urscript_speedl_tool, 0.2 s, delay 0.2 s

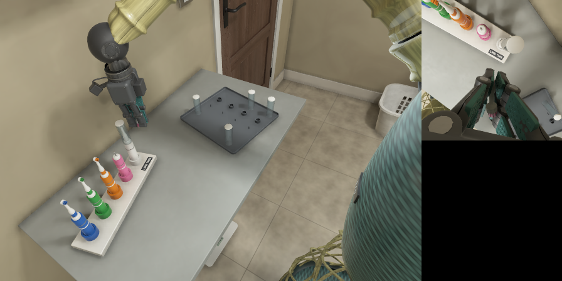R -246 491 566, 1 100 0, 7 0 100, 5. Base. Camera 724, -5 72 69, 100 7 0

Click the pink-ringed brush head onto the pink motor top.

speedl(in_tool([0.130, -0.103, 0.058, 0.00, -0.04, 0.36]), a=5)
rq_move(255)
set_base([0.000, 0.000, 0.00])
